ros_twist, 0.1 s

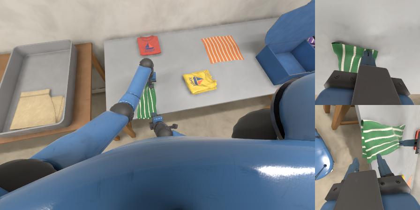R 325 -40 836, 62 12 -78, 78 -4 62, 55. L 590 -59 815, 7 -4 -100, -14 -99 3, 2. Base. Camera 87 -12 1594, 39 -8 -92, -20 -98 0

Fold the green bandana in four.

right_twist: {linear: {x: 0.017, y: 0.021, z: -0.064}, angular: {x: -0.01, y: -0.21, z: 0.00}}
right_gripper: {position: 0.055}
left_twist: {linear: {x: 0.000, y: 0.000, z: 0.000}, angular: {x: 0.00, y: 0.00, z: 0.00}}
left_gripper: {position: 0.004}
cmd_vel: {linear: {x: 0.000, y: 0.000}, angular: {z: 0.00}}
